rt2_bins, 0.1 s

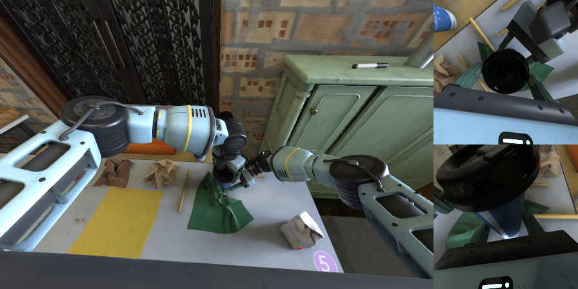R 494 -10 54, -31 85 -42, 94 34 1, 64. L 494 -9 146, 7 8 -99, -67 -73 -11, 96. Base. Head 3 45. Camera 161 4 629, 71 4 -71, 5 -100 0

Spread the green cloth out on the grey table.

0 128 128 128 128 128 128 111 128 128 129 128 128 128 38 128 128 128 128 128
